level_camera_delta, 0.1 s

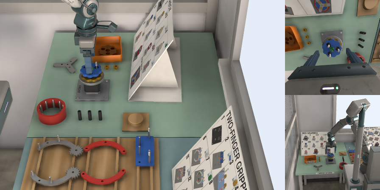R -185 975 1352, 1 100 1, -1 1 -100, 90. Base. Camera 1104, 0 64 77, 100 0 0

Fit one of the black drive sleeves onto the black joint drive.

R503464483 B500500500
